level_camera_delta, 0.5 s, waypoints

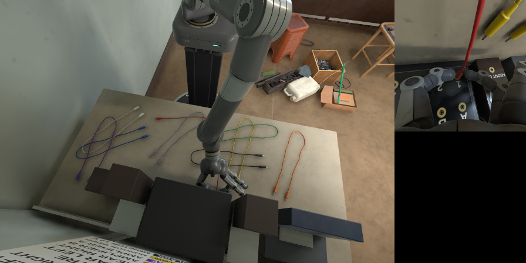R 83 821 103, 12 70 -70, 98 -21 -4, 20, tips 0 -23 157, 30 122 159, 0 20 160, -30 119 162. Base. Camera 863, 0 90 43, 100 0 0

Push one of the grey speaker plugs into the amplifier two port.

R504460548501503500502t500499501i500503498m500502501r500506495 B500500500
